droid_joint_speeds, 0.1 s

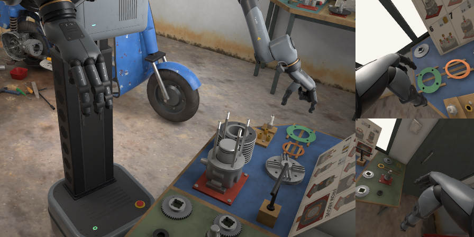R joints 45 104 -32 128 83 -63 48, 539 -318 401, 0 0 -100, 100 0 0, 96, tips 17 -13 122, 29 106 123, 6 107 125, -18 107 121. L joints 44 90 -78 101 40 -42 89, 568 492 119, -1 0 -100, -83 -55 1, 54, tips 17 2 124, 28 -93 125, 6 -44 75, -13 -40 67. Torso joints 706. Base. Camera 1099 -602 755, -61 58 -55, 64 76 9

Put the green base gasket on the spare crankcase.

[-0.01, 0.02, 0.00, 0.01, 0.01, 0.02, 0.00, 0.00, 0.000, 0.000, 0.000, 0.000, 0.000, 0.000, 0.000, 0.000, 0.000, 0.000, 0.000, 0.000, -0.22, -0.33, -0.02, -0.35, -0.32, 0.15, 0.19, 0.60, 0.000, -0.044, -0.057, -0.003, 0.044, -0.056, 0.000, 0.000, 0.000, 0.000, 0.000, 0.000, 0.001, 0.000, 0.000, 0.00]
